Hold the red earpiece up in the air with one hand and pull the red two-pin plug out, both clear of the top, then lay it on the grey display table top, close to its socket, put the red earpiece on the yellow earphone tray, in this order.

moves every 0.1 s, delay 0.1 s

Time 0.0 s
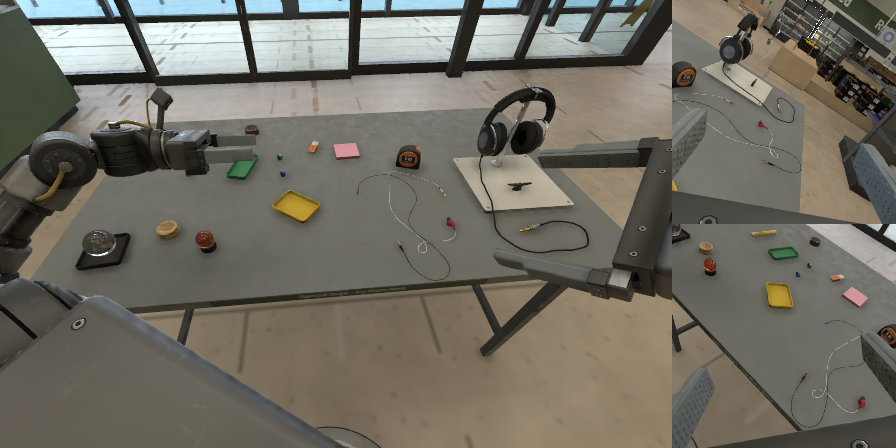C547 R552550303443550565550458576110e649518234 L467573366598507519520467408110e371590299

hold
B504500494
B515500479
Re499495497 B527499461
R505502504e499491493 L505502504 B536498448
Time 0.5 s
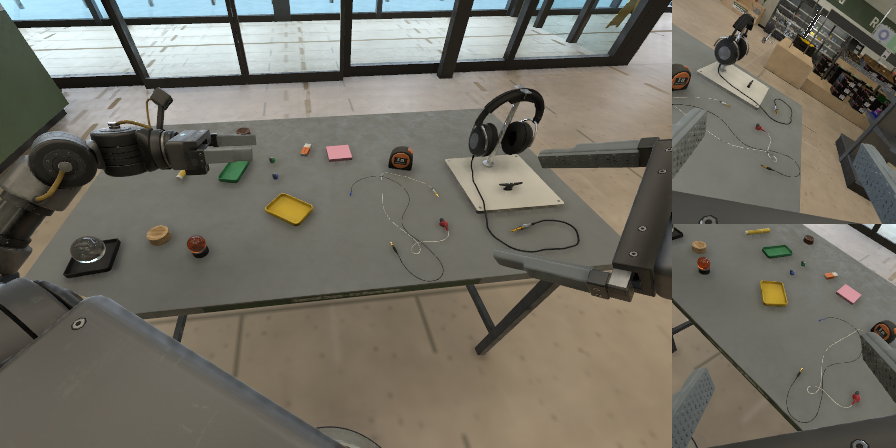C547 R553550304443550566550458575110e650517235 L467572366598506519520467408110e372591300

Re499492493 B539498445
B537498450
B526499464
B513500482
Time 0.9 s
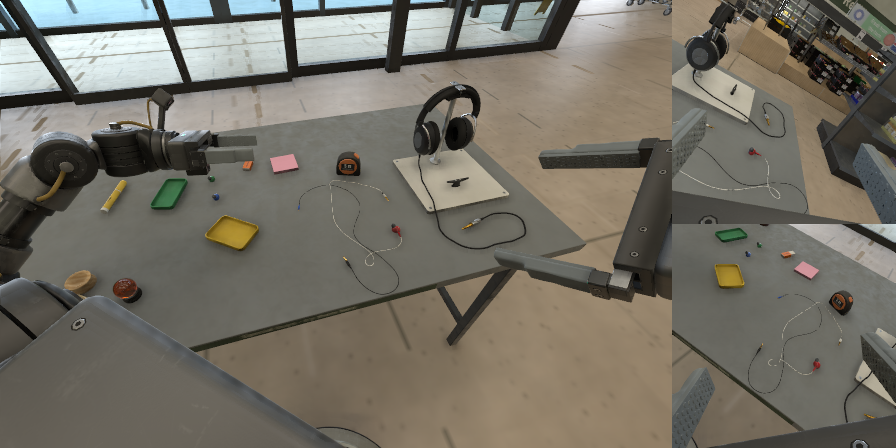C547 R553551303443550565551459576110e648515231 L467573366598507519520467408110e370590298

Re501506504
R496498497e502511508 L495498497
hold
hold
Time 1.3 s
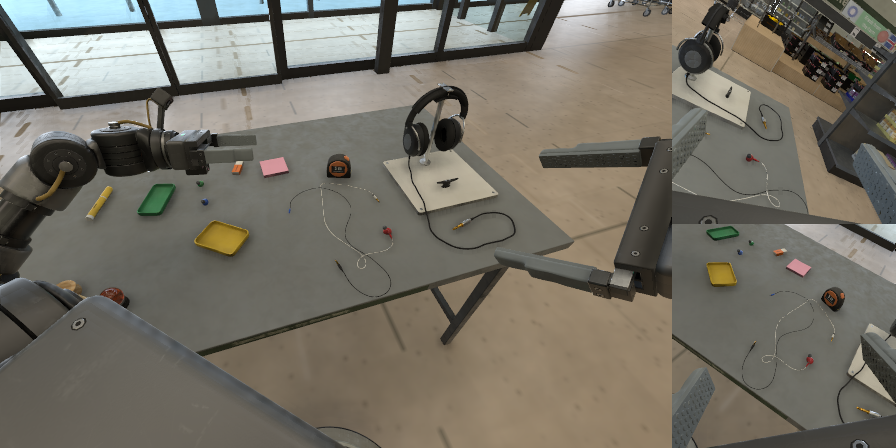C547 R553550303443550565550458576110e650518235 L467573366598507519520467408110e371590299

R501501501
hold
hold
hold
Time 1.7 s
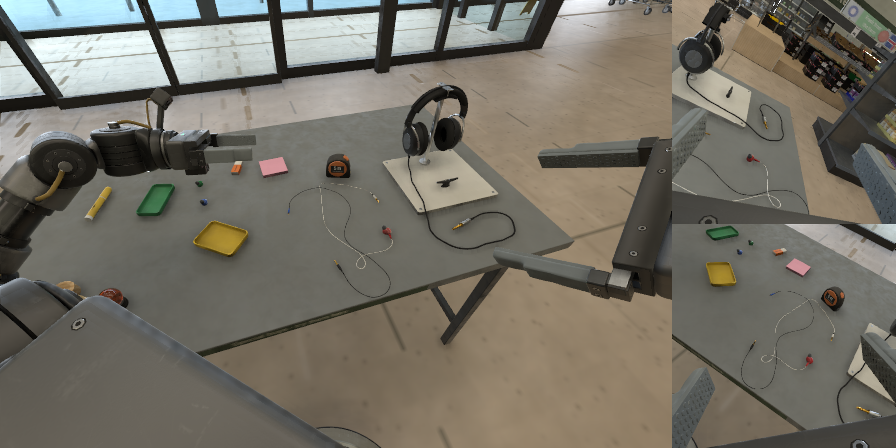C547 R552550303443550565550458576110e650518235 L467573366598507519520467408110e371590299

hold
L501500500
R500501500500500500460 L502500500501501500460
R499502501499501500460 L506502500502503501460
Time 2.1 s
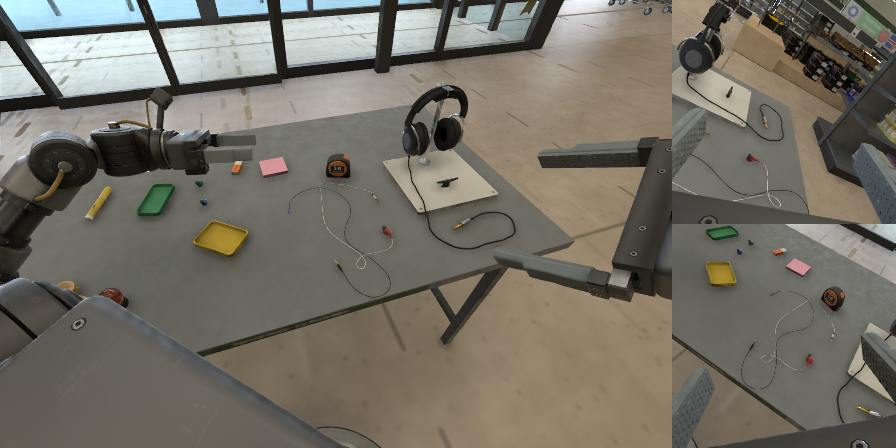C547 R552550303443550565550458576108e649518235 L467573366598507518519467408105e371590299

R499505504499502501460 L512505500503506503460
R499509507498502501460 L520508501505510505460
R499512508497503501460 L525510501507513506462
R499513509497504501460 L525511502507514506500
